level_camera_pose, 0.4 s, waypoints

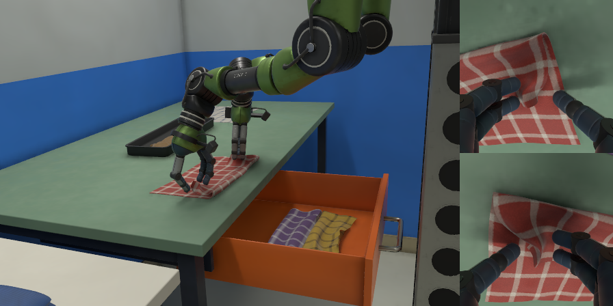R 7 372 1254, -10 98 -15, -6 -15 -99, 34, tips 0 -26 146, 12 25 146, -12 25 147. L -106 373 1030, 3 98 17, -71 14 -69, 34, tips 0 26 145, 12 -25 146, -12 -25 146. Base. Camera 1204, -1 28 96, 100 5 0
R502593564490598485494485401034t500500500i500500500m500500500 L474593508503598517429514431034t500500500i500500500m500500500 B500500500

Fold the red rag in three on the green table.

R502592564490598486495485401034m500499500 L473592508502598518429514431035
